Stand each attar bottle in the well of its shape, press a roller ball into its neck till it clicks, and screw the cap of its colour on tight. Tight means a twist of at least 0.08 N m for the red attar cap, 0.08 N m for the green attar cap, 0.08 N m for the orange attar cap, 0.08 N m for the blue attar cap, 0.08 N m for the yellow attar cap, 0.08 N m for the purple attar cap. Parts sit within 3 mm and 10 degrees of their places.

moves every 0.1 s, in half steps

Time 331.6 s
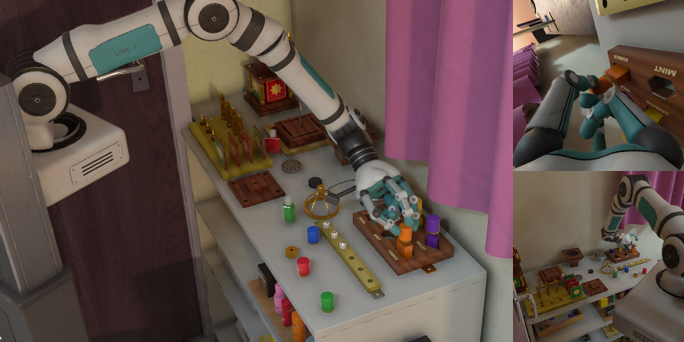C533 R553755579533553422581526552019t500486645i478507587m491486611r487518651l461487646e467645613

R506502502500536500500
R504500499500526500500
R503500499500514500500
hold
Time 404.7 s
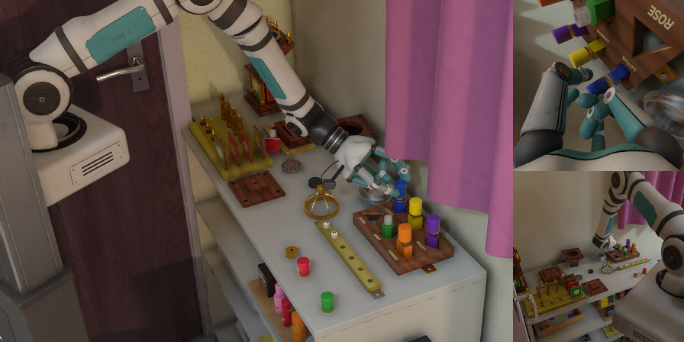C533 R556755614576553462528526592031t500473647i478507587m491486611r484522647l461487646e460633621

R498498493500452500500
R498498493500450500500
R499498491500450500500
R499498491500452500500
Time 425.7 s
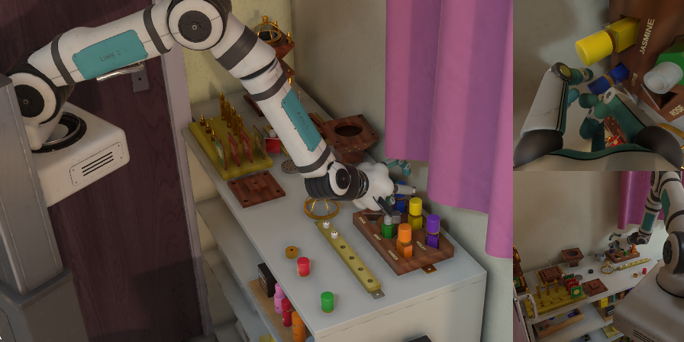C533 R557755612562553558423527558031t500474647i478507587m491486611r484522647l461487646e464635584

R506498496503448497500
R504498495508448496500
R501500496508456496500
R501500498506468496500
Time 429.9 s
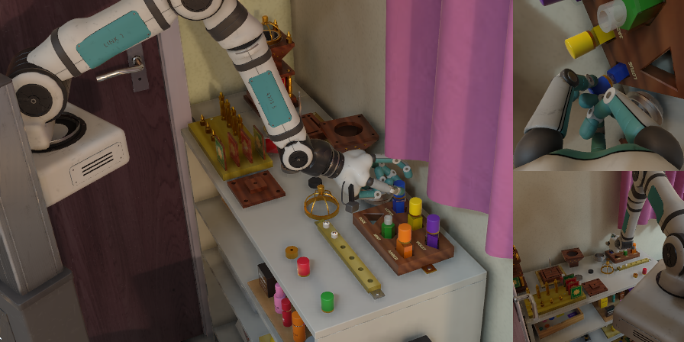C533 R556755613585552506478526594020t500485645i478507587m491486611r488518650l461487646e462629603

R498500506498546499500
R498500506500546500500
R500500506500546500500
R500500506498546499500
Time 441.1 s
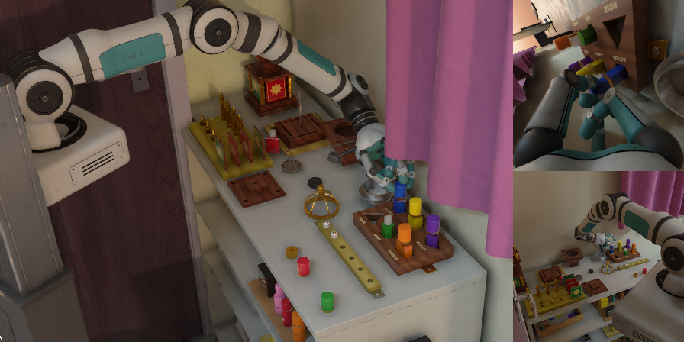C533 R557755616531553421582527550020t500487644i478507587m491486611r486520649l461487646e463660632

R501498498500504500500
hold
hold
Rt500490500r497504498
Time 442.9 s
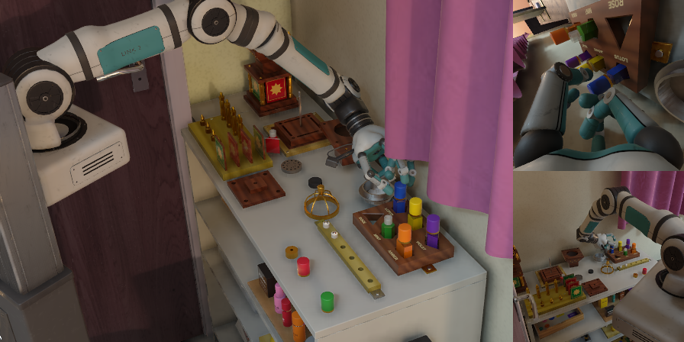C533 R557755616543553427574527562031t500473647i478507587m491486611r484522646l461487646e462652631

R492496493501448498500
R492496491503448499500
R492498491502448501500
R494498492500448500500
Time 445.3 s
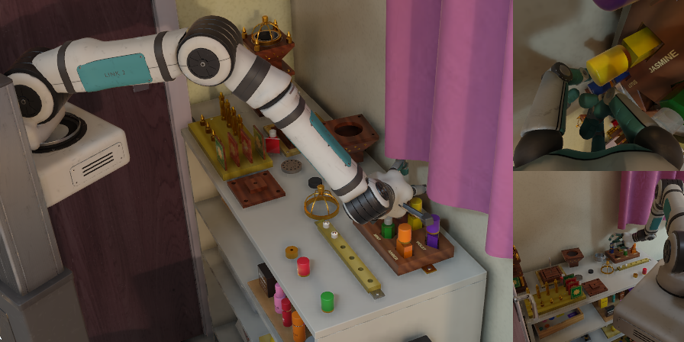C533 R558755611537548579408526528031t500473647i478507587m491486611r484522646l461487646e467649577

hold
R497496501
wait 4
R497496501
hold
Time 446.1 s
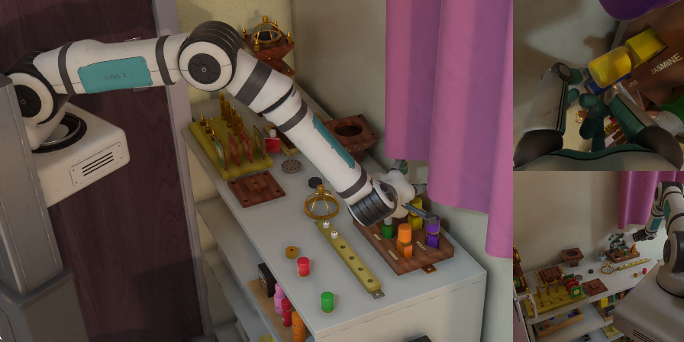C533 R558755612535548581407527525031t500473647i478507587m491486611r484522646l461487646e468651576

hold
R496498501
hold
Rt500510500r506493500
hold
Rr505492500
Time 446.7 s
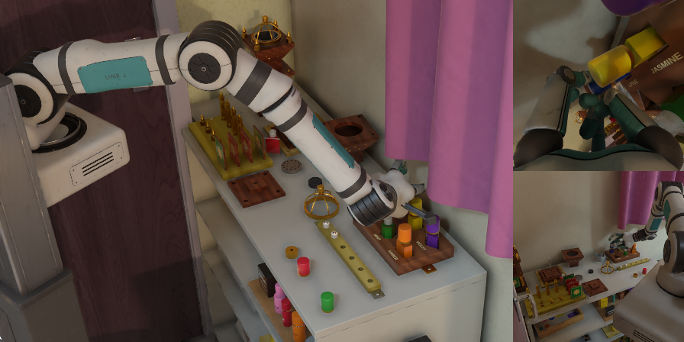C533 R558755612535548581407527525023t500480647i478507587m491486611r487518647l461487646e468650576

Rt500505499r504494500
Rt500507498r505491499
Rt500510496r506490498
Rt500513495r507488496
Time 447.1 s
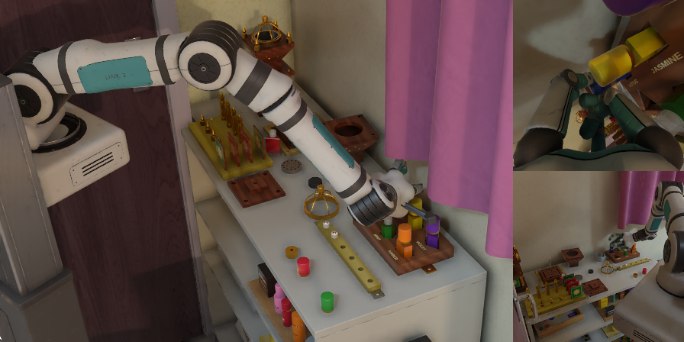C533 R558755612535548581407527525021t500482648i478507587m491486611r488517650l461487646e468650576

Rt500515493r510485491
Rt500515491r509485491
hold
hold
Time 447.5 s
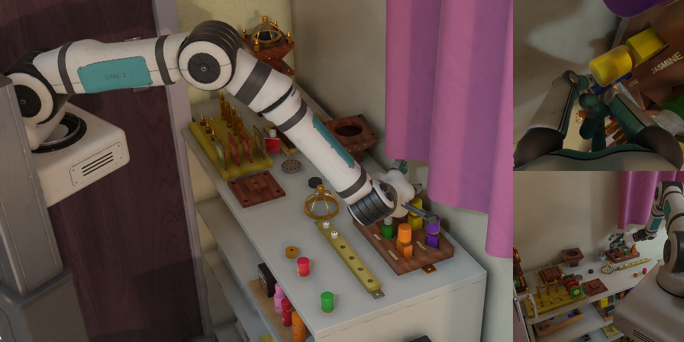C533 R558755612535547581407527525020t500485646i478507587m491486611r488519650l461487646e468650576

hold
R495498503497508501500
R495498503496518501500
R492498504495530503500
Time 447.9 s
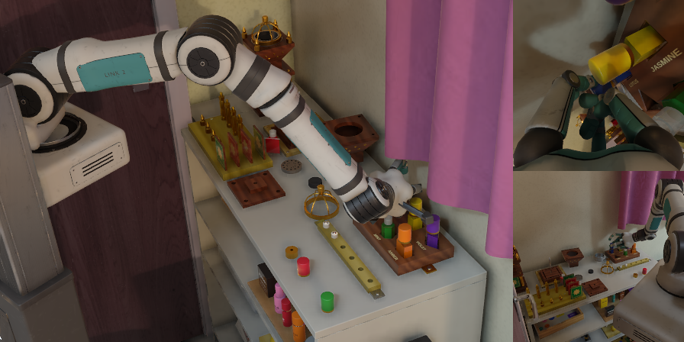C533 R558755612540549577409527531020t500486645i478507587m491486611r488519651l461487646e467647577

R492498504492540504500
R490498505494544504500
R489498507497544503500
R492500506497546501500
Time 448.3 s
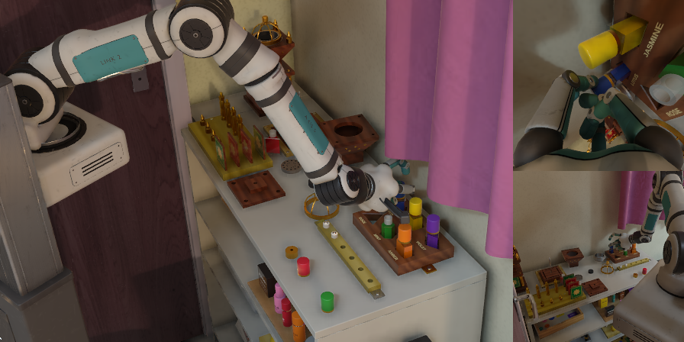C533 R557755612560553560421526556019t500486645i478507587m491486611r488520651l461487646e465636583

R494500506498546499500
R494500506498544499500
R494500506500544500500
R494500506500546500500
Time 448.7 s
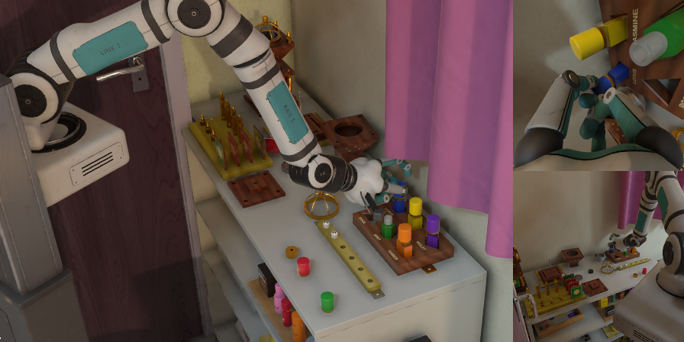C533 R556755613576553537444526579019t500487645i478507587m491486611r487519651l461487646e463631592

R496500507498546499500
R495500509498546499500
R497500509500546500500
R497500508500546500500
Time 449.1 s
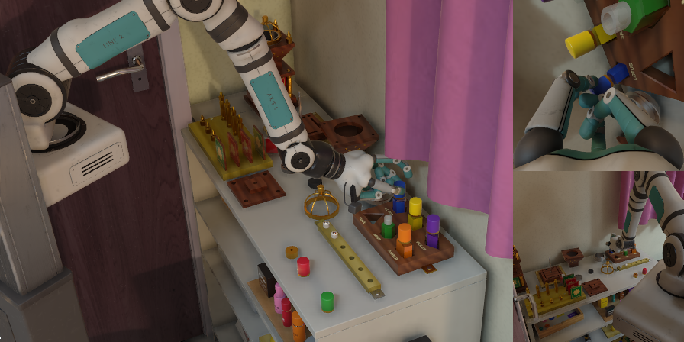C533 R556755613584553509473526593020t500487645i478507587m491486611r487519651l461487646e462629603

R499500508500546500500
R499500508498546499500
R500500506498546499500
R502500507500546500500
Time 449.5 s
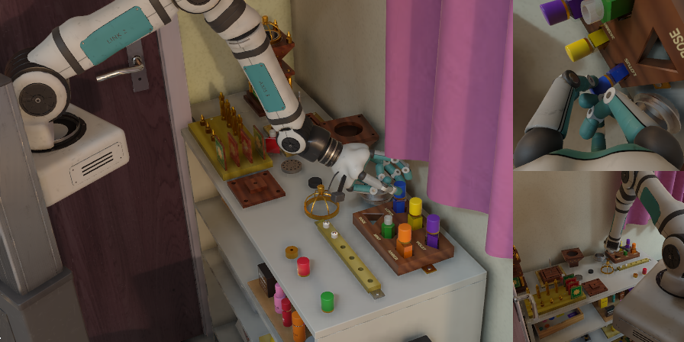C533 R556755614583553481506526596020t500487645i478507587m491486611r487519651l461487646e461630615

R502498507500546500500
R502498507500546500500
R502500507500546500500
R504500506498546499500
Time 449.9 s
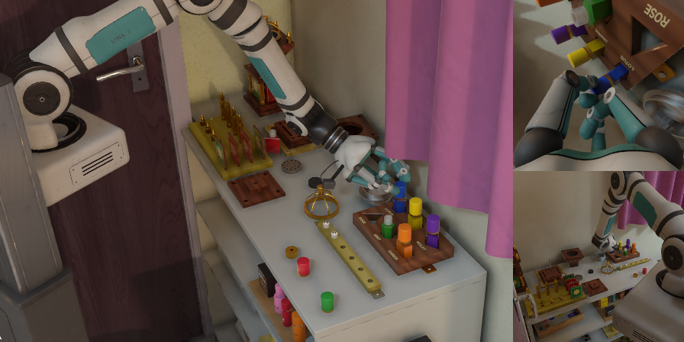C533 R556755615572553455537526589020t500487645i478507587m491486611r487519651l461487646e460635624

R504500506498546499500
R504498506500546500500
R505498504500546500500
R507500504500546500500
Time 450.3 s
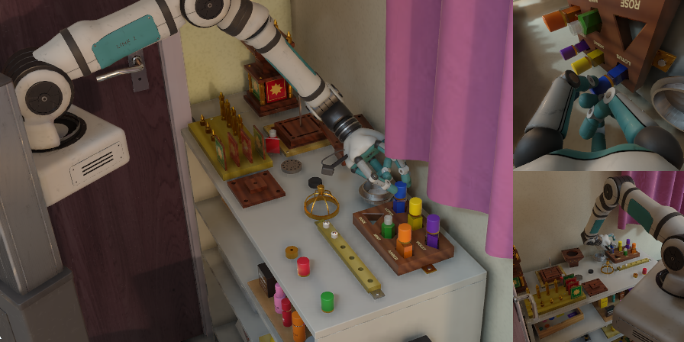C533 R556755615553553433564526572020t500487645i478507587m491486611r487519651l461487646e461646630

R505500504500544500500
R503500503500536500500
R502500501500526500500
R503498499500516500500
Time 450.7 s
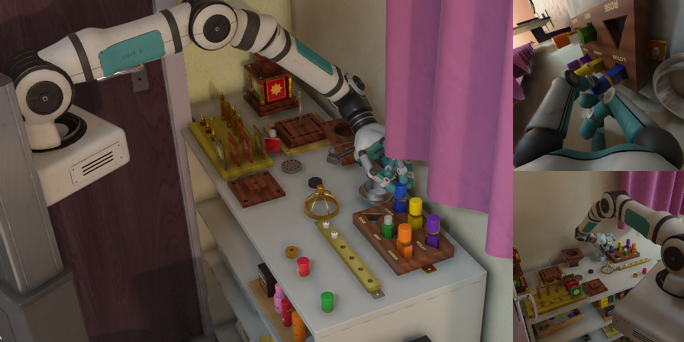C533 R557755616533553422581527552020t500487645i478507587m491486611r486519651l461487646e463659632

hold
hold
hold
Rt500485499r494507499
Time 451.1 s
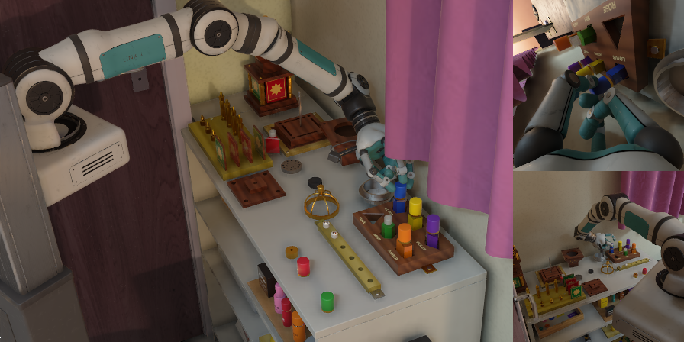C533 R557755616531553421582527550020t500486645i478507587m491486611r486519651l461487646e463660632

Rt500487497
Rt500487497r494507499
R499496497t500493501r497504498
Rt500498503r502498497
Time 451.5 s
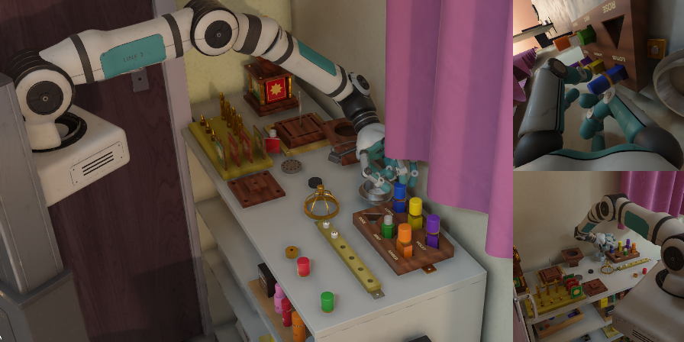C533 R557755616531553421582527550035t500471643i478507587m491486611r481525648l461487646e463661632

Rt500501504r503497498
Rr503497499
Rt500502501
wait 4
R499498497
hold
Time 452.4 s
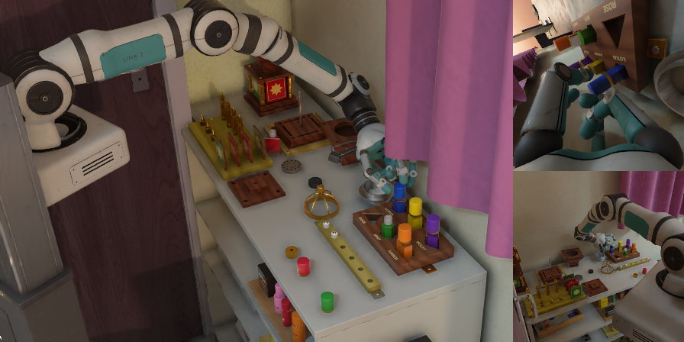C533 R557755616531553421582527550030t500474646i478507587m491486611r484522647l461487646e463661632

hold
hold
R497498497501488498500
R495498496501474498500
R494496494500460500500
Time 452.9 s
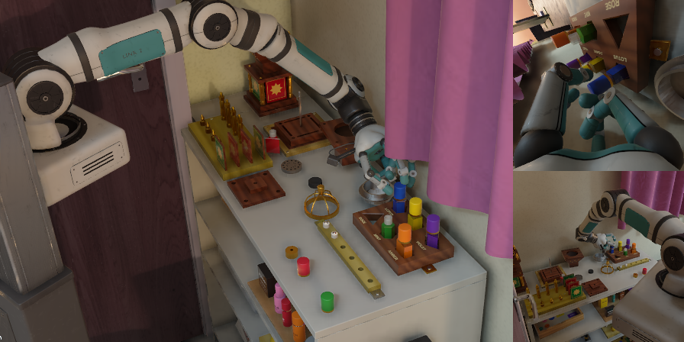C533 R557755616538553424578526557030t500474646i478507587m491486611r484522647l461487646e463655631

R492496493500450500500
R491496491500446500500
R492496491500444500500
R494496492500446500500
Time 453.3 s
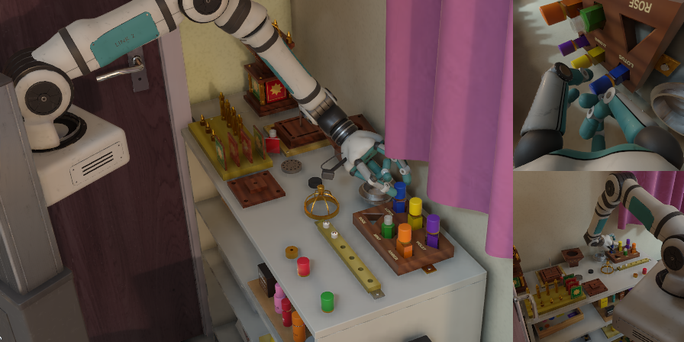C533 R556755615564553445550526583030t500474646i478507587m491486611r484522647l461487646e460639627

R494498492501448498500
R496498492501448498500
R496498492500450500500
R498498493500452500500
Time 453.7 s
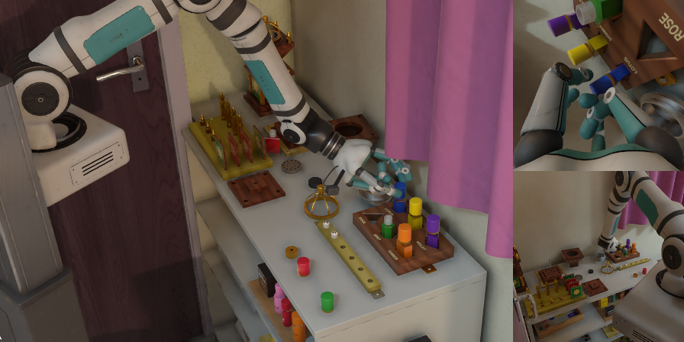C533 R556755614581552472516526595030t500474646i478507587m491486611r484522647l461487646e460632618

R498498493500452500500
R498498493500452500500
R501496492502452501500
R501496492502452501500
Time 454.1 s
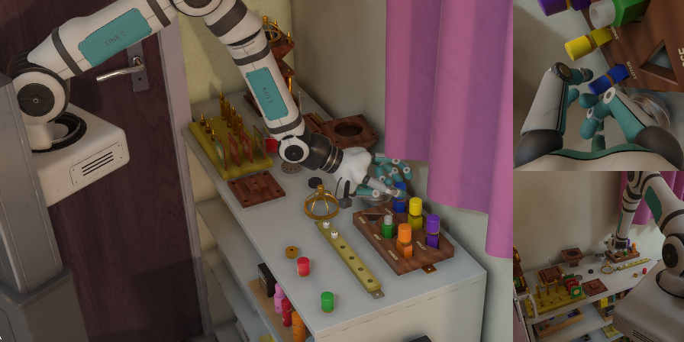C533 R556755613585553502482526595030t500474646i478507587m491486611r484522647l461487646e461629606

R503496492501452498500
R502498494501452498500
R504498495501452498500
R504496493501452498500
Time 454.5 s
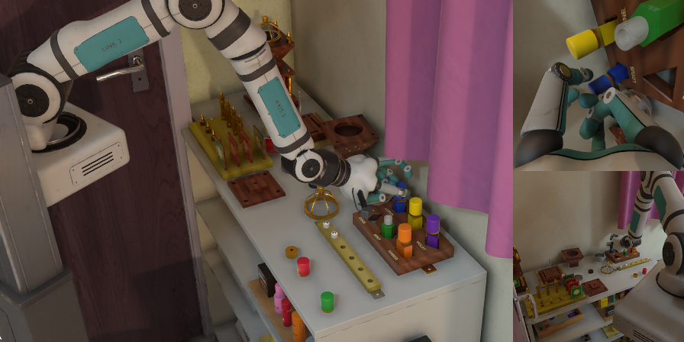C533 R556755613580553527454526585030t500474646i478507587m491486611r484522647l461487646e463630594

R504496493500450500500
R504496495500448500500
R506496496501450498500
R504498495501458498500
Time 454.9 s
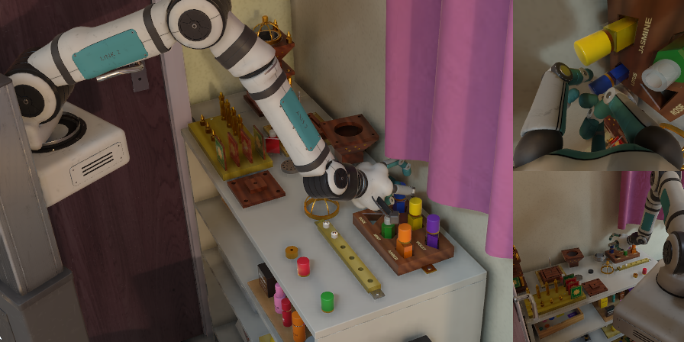C533 R557755612563553557424526560030t500474646i478507587m491486611r484522647l461487646e464635584

R501496496501466498500
R498496499500480500500
R498498499500492500500
hold
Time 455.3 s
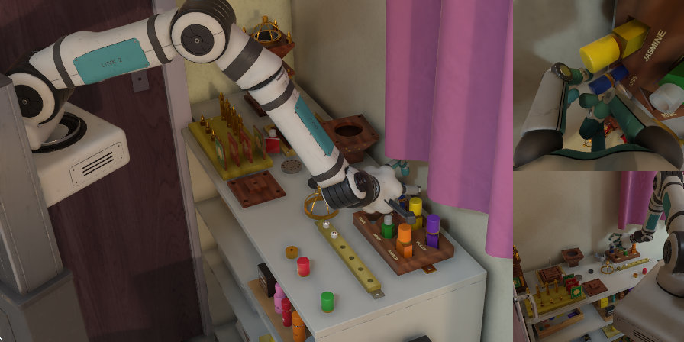C533 R557755612553553566416526547030t500474646i478507587m491486611r484522647l461487646e465639580

hold
Rt500508500r505493500
Rt500510500r505492500
Rr505493500
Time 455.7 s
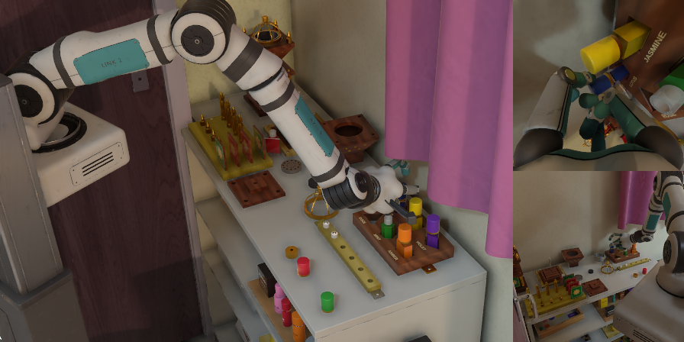C533 R557755612553553567416526547022t500481647i478507587m491486611r488517648l461487646e465639580

Rt500505500r504495499
Rt500507498r506491497
Rt500510497r508488496
Rt500512495r508487495
Rt500513493r509485492
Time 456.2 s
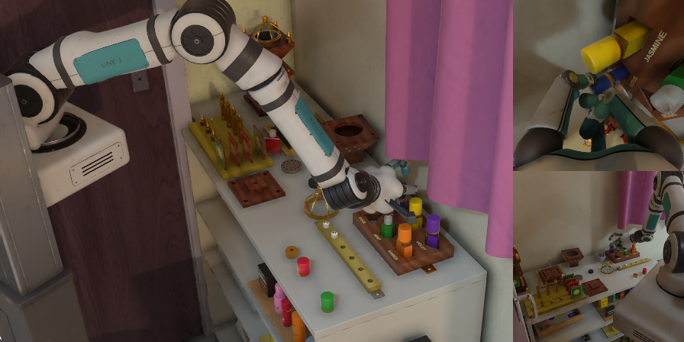C533 R557755612553552567416526547020t500483648i478507587m491486611r489517650l461487646e465639580

R497498501t500514491r509483490
Rt500514489
hold
hold
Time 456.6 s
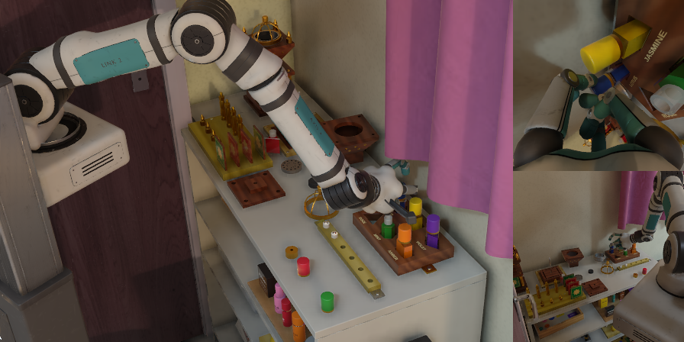C533 R557755612553553567415526547019t500484645i478507587m491486611r489518650l461487646e465639580

R496496501500510500500
R495496503500522500500
R494496504500534500500
R494496504498542499500
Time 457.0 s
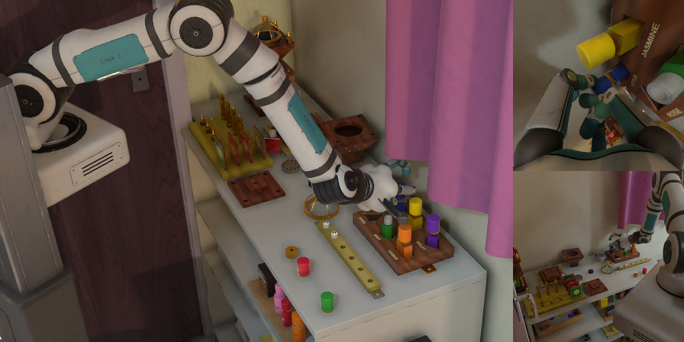C533 R557755612562553558423525559019t500484645i478507587m491486611r489518649l461487646e464636583

R492496506498544499500
R492496506498546499500
R494498506499546497500
R494496506499546497500
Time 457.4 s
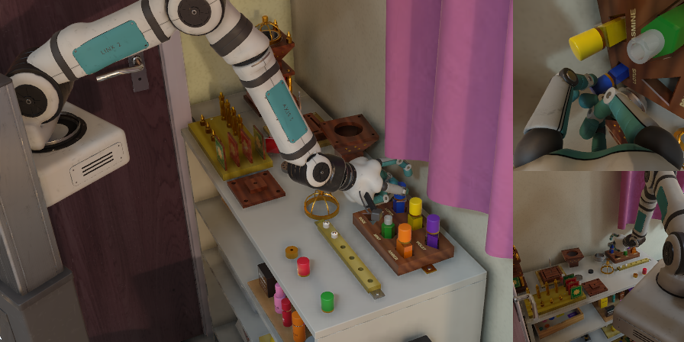C533 R556755613577553535446526580019t500483645i478507587m491486611r491518648l461487646e463630592

R496498507500548500500
R496498507500548500500
R497498508498548499500
R500498506498548499500
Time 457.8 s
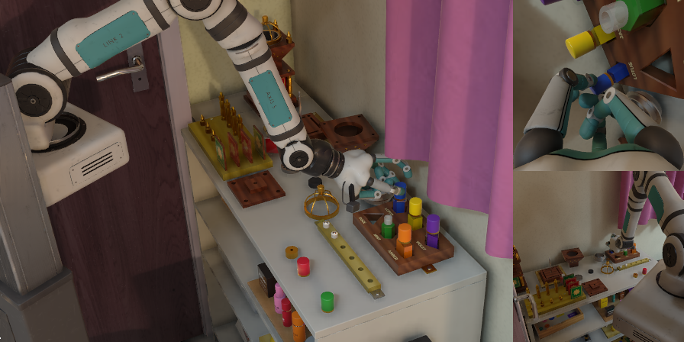C533 R556755613585553507476526594019t500484645i478507587m491486611r492517648l461487646e462629604

R502500507500548500500
R503500505500546500500
R501500504498538499500
R504500501499528497500
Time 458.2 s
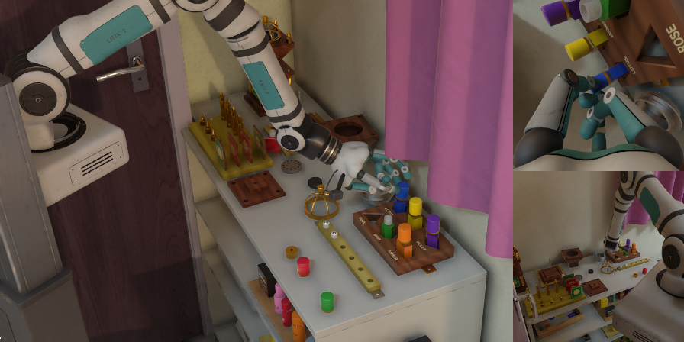C533 R555755614582553480507526596014t500488643i478507587m491486611r492514647l461487646e460630615

R503500499501516498500
R504500495500506500500
hold
hold
Rt500491500r494508500
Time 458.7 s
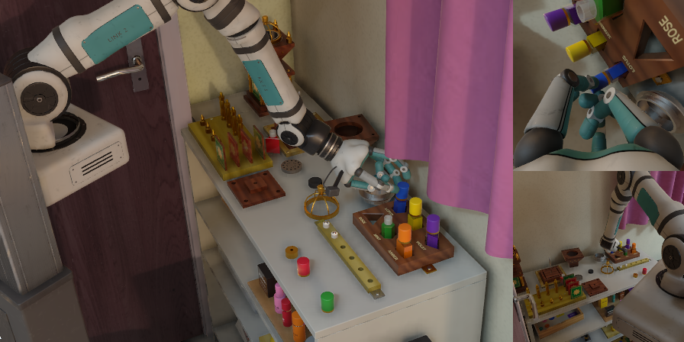C533 R555755615581553475513526596014t500487643i478507587m491486611r493514647l461487646e460631618

Rt500485499
Rt500486497r495508499
Rt500493501r494509500
Rt500501503r498503501
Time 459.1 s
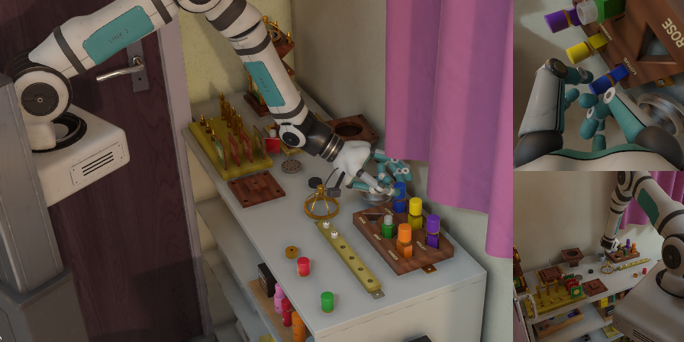C533 R556755614581553474513526596030t500474641i478507587m491486611r487522646l461487646e460631617

Rt500502504r498500501
Rt500501503r499497500
Rt500499502
hold
hold
